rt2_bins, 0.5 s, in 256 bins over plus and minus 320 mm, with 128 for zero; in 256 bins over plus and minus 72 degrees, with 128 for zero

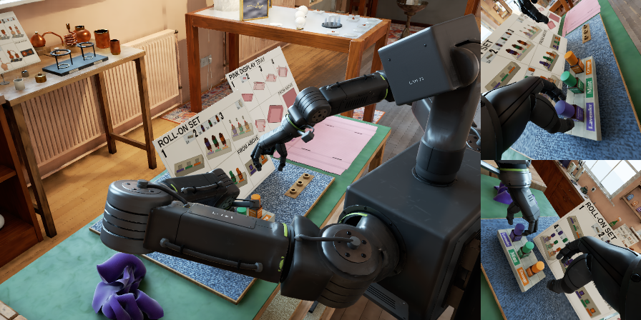R 491 -78 1071, 0 0 -100, 77 64 0, 41, tips 12 12 105, 20 66 106, 6 67 106, -8 34 55, -18 33 50. L 476 85 971, -2 1 -100, -75 66 2, 38, tips 12 -14 104, 20 -64 105, 5 -64 105, -8 -33 54, -18 -32 49. Base. Camera -168 626 1678, 63 -57 -52, -67 -74 0

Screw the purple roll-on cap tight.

0 128 128 128 128 128 128 123 128 128 128 128 128 128 128 128 128 128 128 128 128 128 128 128 128 129 128 127 176 175 128 125 128 128 131 128 128 131 128 128 128 128 128 128 128 128 128 128
